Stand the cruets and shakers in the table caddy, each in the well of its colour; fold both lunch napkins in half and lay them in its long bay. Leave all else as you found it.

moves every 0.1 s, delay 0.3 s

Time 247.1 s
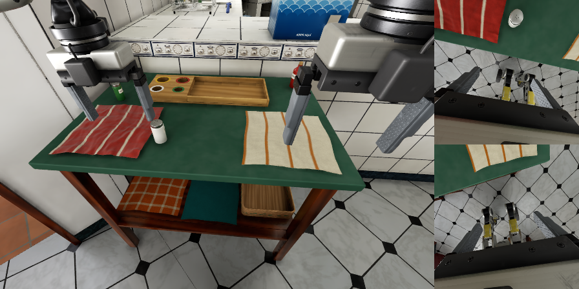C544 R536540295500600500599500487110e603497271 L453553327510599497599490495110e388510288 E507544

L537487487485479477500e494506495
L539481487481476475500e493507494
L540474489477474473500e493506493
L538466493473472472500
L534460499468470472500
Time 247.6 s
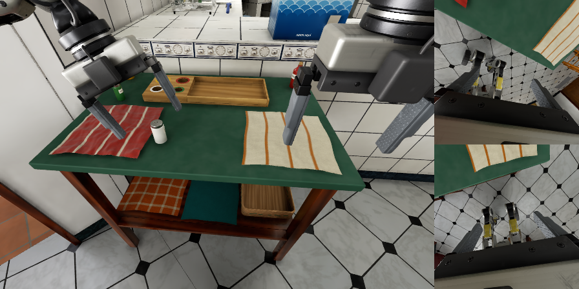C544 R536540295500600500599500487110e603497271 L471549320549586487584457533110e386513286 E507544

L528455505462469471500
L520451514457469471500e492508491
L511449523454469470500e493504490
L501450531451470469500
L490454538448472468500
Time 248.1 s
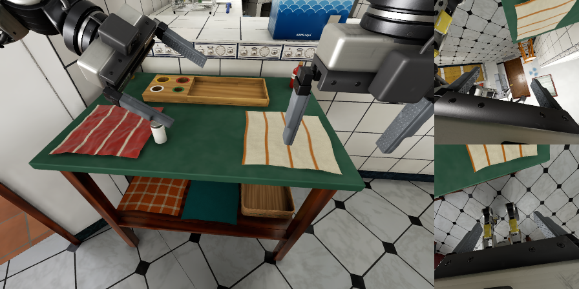C544 R536540295500600500599500487110e603497271 L489527319592538490523469592110e382517282 E507544

L481460543447474467500
L473468545447476466500
L466479545447477466500
L462493543448479466500
L460506538449480467500
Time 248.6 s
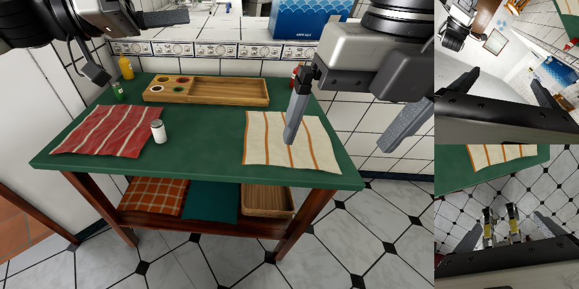C544 R536540295500600500599500487110e603497271 L485502339594489532482564575110e378520276 E507544

L460518531450481468500
L462527522452481469500
L465535514455481471500
L470538506458482474500
L475539498460483477500
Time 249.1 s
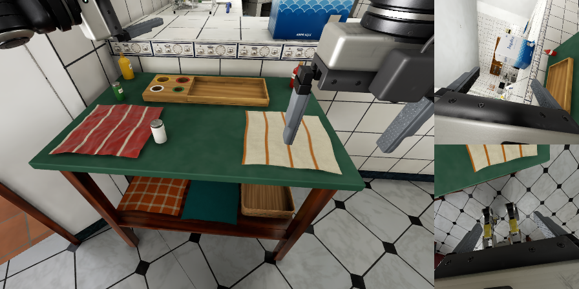C544 R536540295500600500599500487110e603497271 L464504360564495577526596485110e375522272 E507544

L479539491463484480500
L483537486468486483500
L486533484471487485500
L489528483474488488500
L492523483479490491500
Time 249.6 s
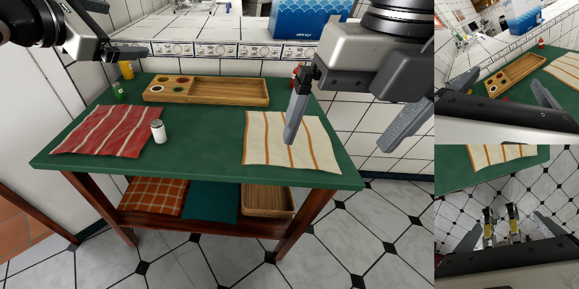C544 R536540295500600500599500487110e603497271 L450525359542535584572542446110e373523267 E507544

L494518485483492493500
L495514488487494495500
L497509491491496497500
L499505495
L500501499499500500500
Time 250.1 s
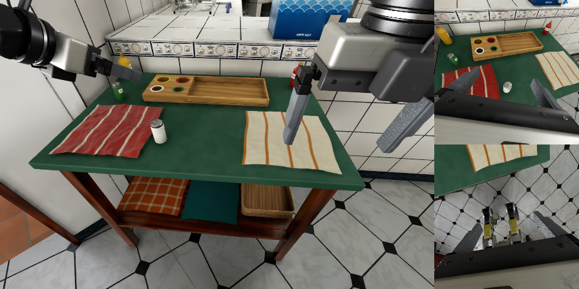C544 R536540295500600500599500487110e603497271 L444540350536562570588503452110e372524265 E507544

L500500500
hold
hold
E496500
E476499
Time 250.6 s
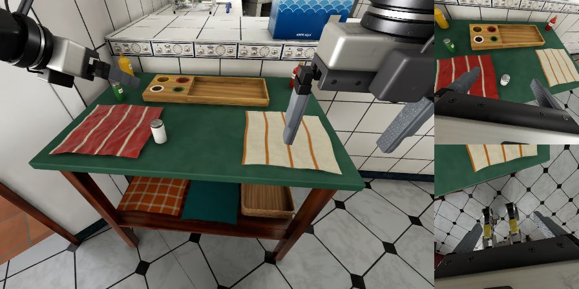C544 R536540295500600500599500487110e603497271 L444541348536564568589500454110e372524265 E507544

E445497
E413496
E393495
E391495
E408495
E441497
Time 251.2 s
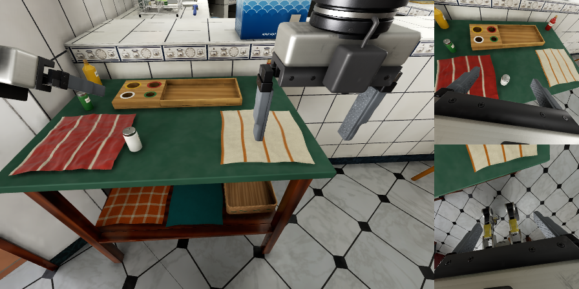C543 R519540303500600500599500512110e589497296 L416541331517564575597500477110e368524232 E493543

hold
hold
hold
hold
hold
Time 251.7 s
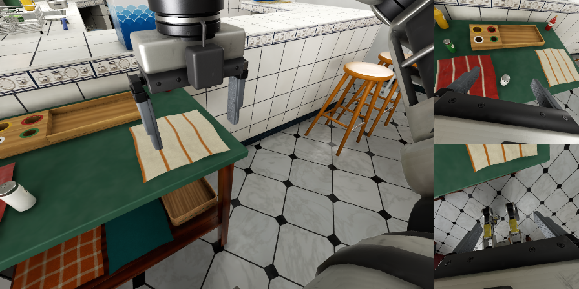C542 R489540305500600500587500549110e558498326 L384541293488564576599500516110e376525183 E470542

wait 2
B500500504
B500500513
B500500523
B500500532
B500500540
R499500500 L499500499 B500500548
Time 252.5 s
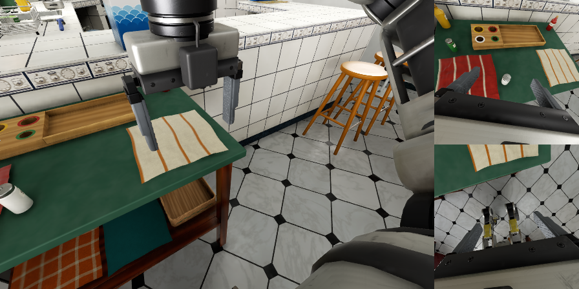C542 R489540305500600500587500549110e556498327 L384541292487564576599500516110e377525181 E470542

B500500555
B500500562
B500500568
L500500499500499500500 B500500572
B500500575
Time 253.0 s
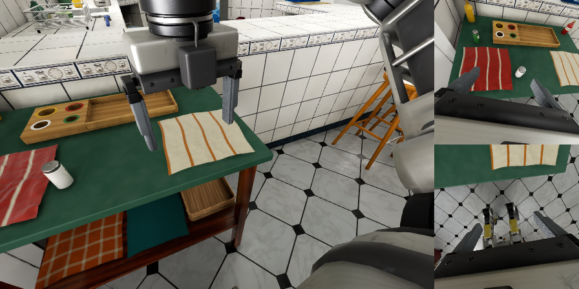C542 R489540305500600500587500549110e554498327 L383541292487564576599500516110e378525179 E470542

B500500578
B500500579
B500500578
B500500577
B500500575
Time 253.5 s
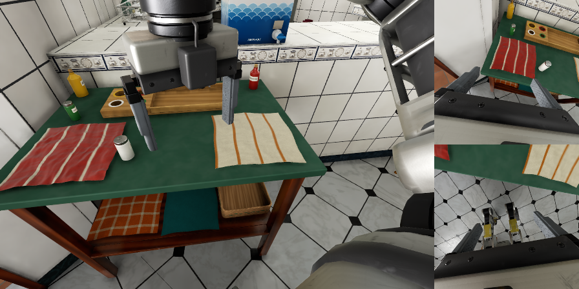C542 R489540305500600500587500549110e554498328 L383541292487564576598500517110e378525178 E470542

B500500571
B500500566
B500500560
B500500554
L500500501 B500500546
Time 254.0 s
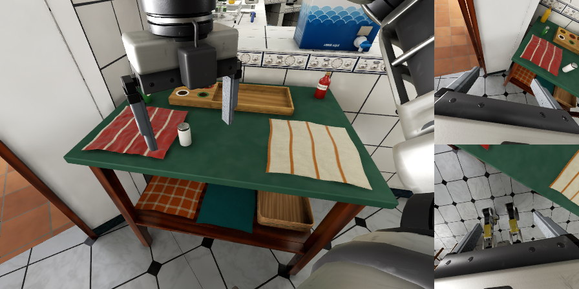C542 R489540305500600500587500549110e554498327 L383541292487564576599500517110e378525179 E470542

B500500538
B500500529
B500500520
R501500500 L501500501 B500500510
L501500501500501500500 B503500499
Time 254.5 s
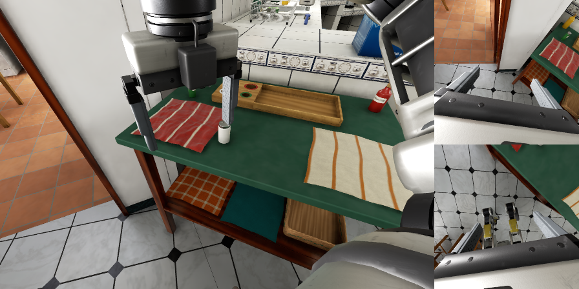C542 R489540305500600500587500549110e556498327 L383541292487564576599500517110e377525181 E470542

L501500501 B511500485
B523499469
B534499454
R501501502 L500501503 B543498443
B549497436
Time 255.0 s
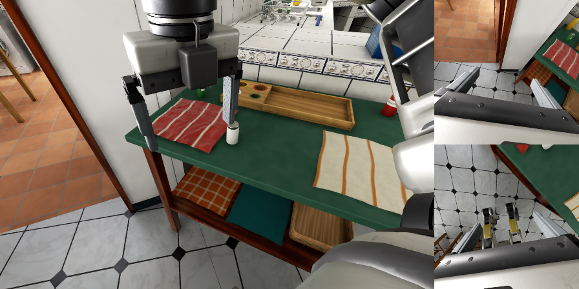C542 R489540305500600500587500549110e558498327 L384541292487564576599500516110e375525186 E470542

B551497433
B550497434
B547497438
B540498446
B531499458
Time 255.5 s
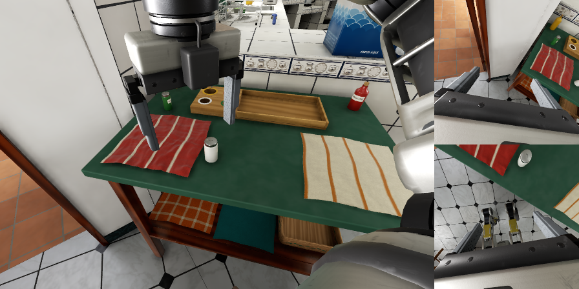C542 R489540305500600500587500549110e559498327 L384541293488564576599500516110e374525188 E470542

L501499498 B520499473
B508499489
R499499499 L500499498
R499499498
hold
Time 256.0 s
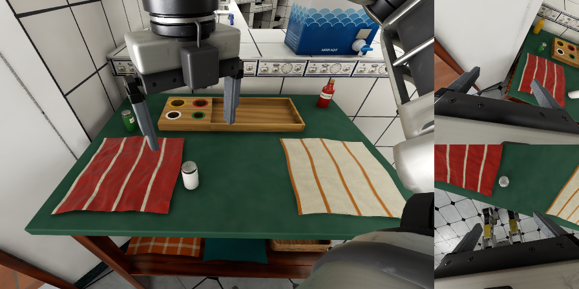C542 R489541305500600500587500549110e558498326 L384542292488564576599500516110e377524183 E470542

hold
hold
hold
R506502506501501500500
R513503513502503500500
R523506522504505500500
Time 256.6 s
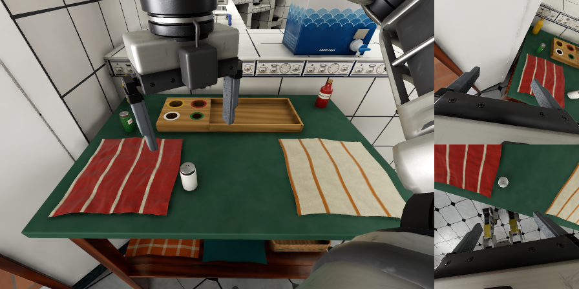C542 R489540305500600500587500549110e557498326 L384541292487564576599500516110e377525182 E470542

R531508529506507500500
R536509534507508501500
R538510536508509501500e542517488
R539510537508509500500e540516485
R539509537508508500500
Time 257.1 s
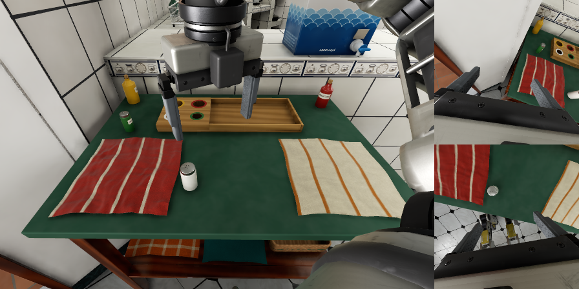C542 R503544318499600509592497540110e573505324 L384541292488564576599500516110e377525182 E470542

R539509537508508500500
R539509537507509500500
R539509537507509501500
R539509537508509500467
R539509537508509500500
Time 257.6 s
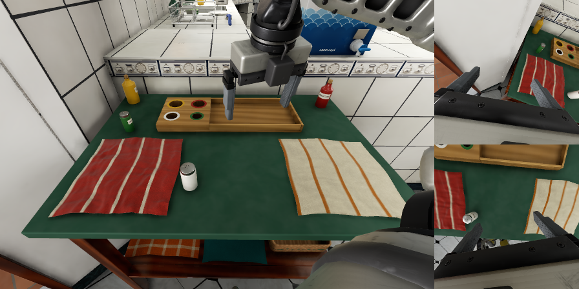C542 R522549337501598522597494525110e592516315 L384541292488564576599500516110e376525182 E470542

R538509537508508500500
R539509537508508501500
R539509537508509501500
R539509537508509500500
R538509537508509500500
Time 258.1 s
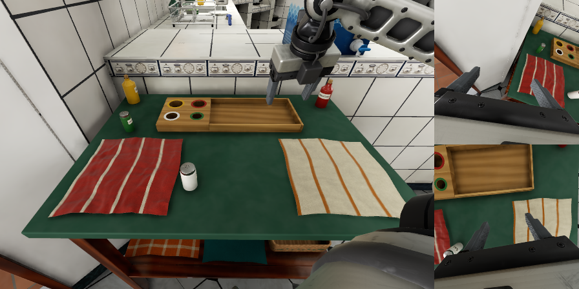C542 R547555359505593536600493506077e603525305 L384541292488564576599500516110e377525182 E470542

R538509536508509501500
R539509537508509501500
R539508537508508500500
R538508537508508500500
R538509537508509501500
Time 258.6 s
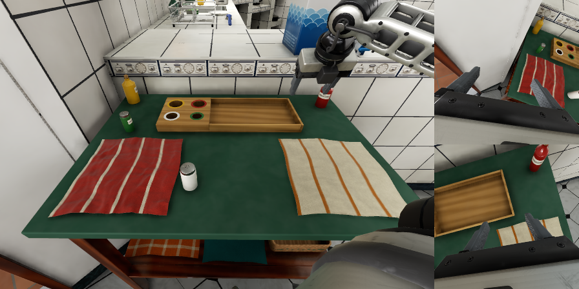C542 R567559377511588546599494489077e607528299 L384541292487564576599500516110e376525182 E470542

R538509537508509501500
R536508536508508501500
R532506532508507501500
R523504524506505501500
R513503515503503500500
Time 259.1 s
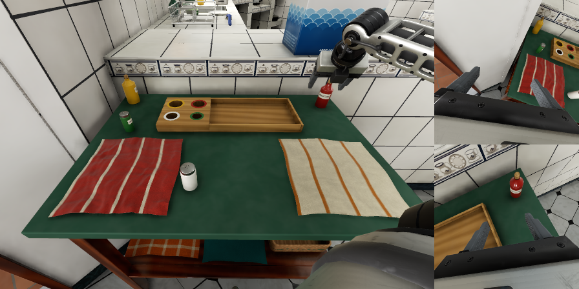C542 R589564397519581556596497472077e606528301 L384541292487564576599500516110e376525182 E470542

R505501508502502500500
R502500504
R501500502
hold
hold
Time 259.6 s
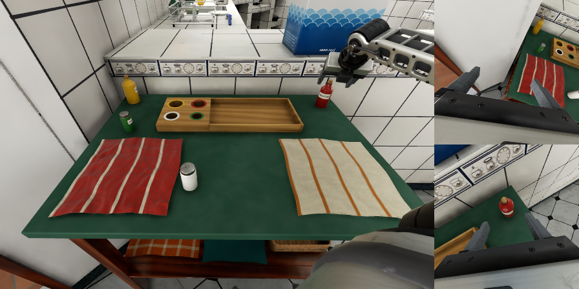C542 R599566406523577560594500465077e604528304 L384541292487564576599500516110e377525182 E470542

R499500500
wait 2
R501504505
R504510510
R506517515
R508522519
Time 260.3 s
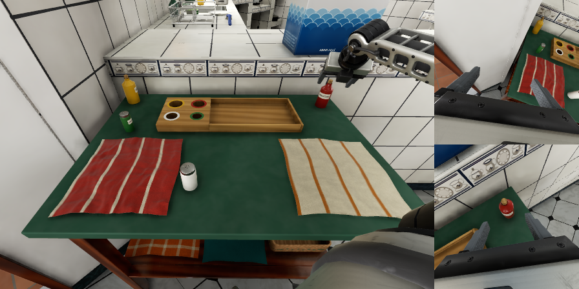C542 R599567408523577560594500465077e604528305 L384541292487564576599500516110e377525182 E470542

R507524521
R507524519
R506521516
R505517513
R504512510
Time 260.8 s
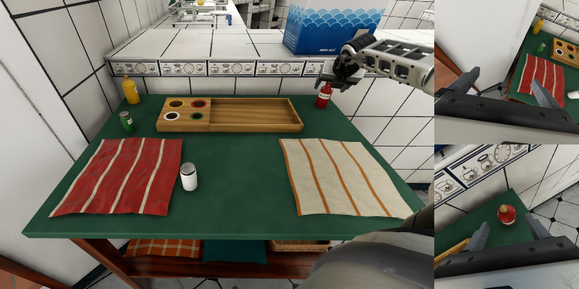C542 R603578417523577560594500465077e596529313 L384541292487564576599500516110e377525182 E470542

R502508507500500500461
R501504504
R500502502
hold
hold
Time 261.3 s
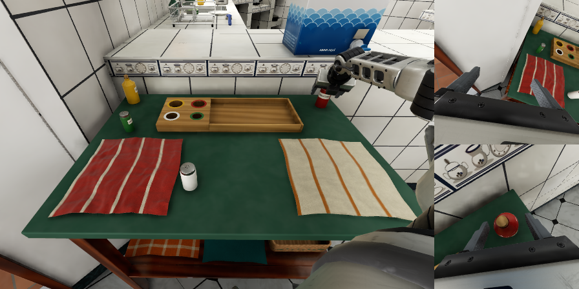C542 R605585422523577560594500465062e590532318 L384541292487564576599500516110e376525182 E470542

hold
R500501500500500500495
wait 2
R500493500500500500504
R497485500
R488477499500499500500
R477475498500497500500
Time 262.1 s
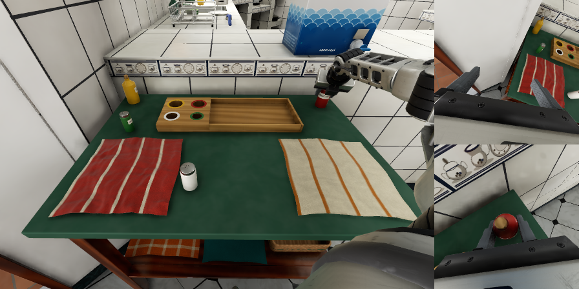C542 R605584423523577560594500465042e590531318 L384541292487564576599500516110e376525182 E470542

R463481497500496500500
R453488497500495500500
R449492497500494500500
R448493496500493500500
R447495496500493500500
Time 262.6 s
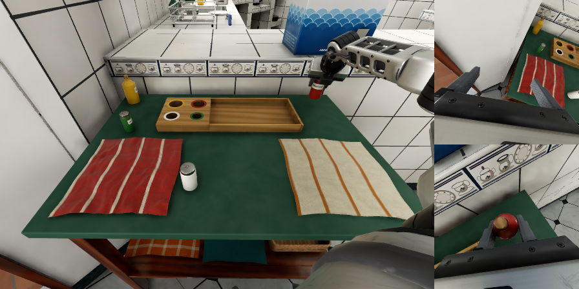C542 R589574422519577561596500471042e592528317 L384541292487564576599500516110e376525182 E470542

R447496496500493501500e489495508
R448498496500494501500e488495508
R448499496500494500500e484497511
R448500496500494500500e482499512
R448500495500493500500e481497511
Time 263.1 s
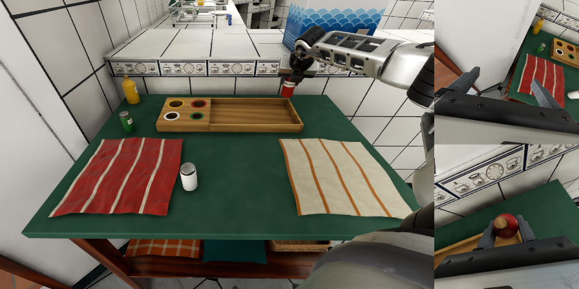C542 R557571419510577563599500484042e587526321 L384541292487564576599500516110e376525182 E470542

R448500495500493500500e479499512
R447499496500494500500e475498512
R448500496500494500500
R449500496500493500500
R448501496500493501500
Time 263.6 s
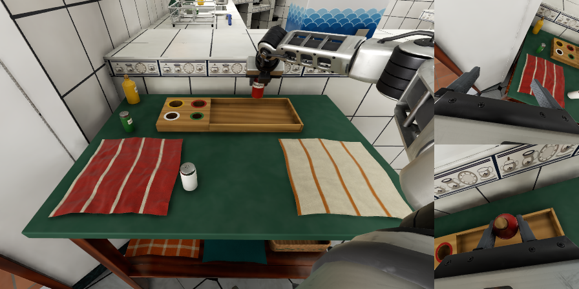C542 R530572417503577564600500495042e575525327 L384541292487564576599500516110e376525182 E470542

R448502496500494500500
R448503495500494500500
R449503495500494500500
R451504496500494500500
R456504496500494500500
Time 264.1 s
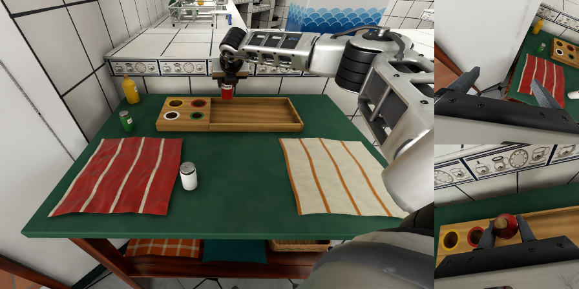C542 R502572415495577564600500507042e558525332 L384541292487564576599500516110e377524182 E470542

R469503497
R481501499501498501500
R490500499
R495500499500499500500
hold
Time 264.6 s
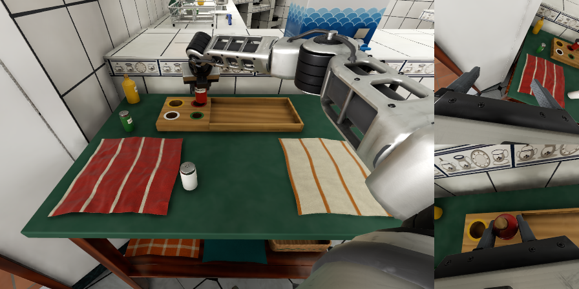C542 R481574414490577563599500516042e543526334 L384541292487564576599500516110e377525183 E470542

hold
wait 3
R501502501
R501505502
R501507502
R500508501
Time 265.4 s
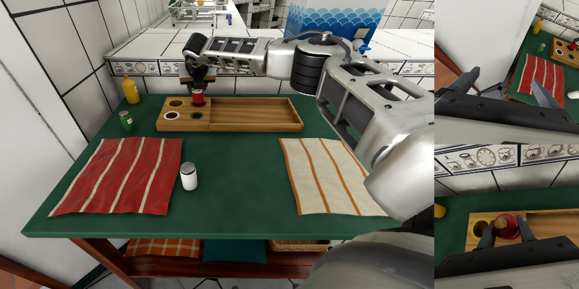C542 R480574414489577563599500516042e542527334 L384541292487564576599500516110e376525182 E470542

R500510500
R500511500
R500511500
R500510499
R500506499
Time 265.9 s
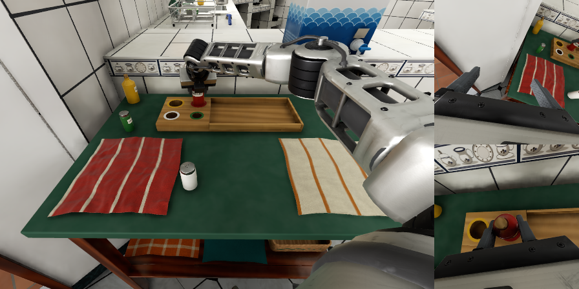C542 R480580414489577563599500516042e541529334 L384541292487564576599500516110e376525182 E470542

hold
hold
R500500500500500500517
hold
hold
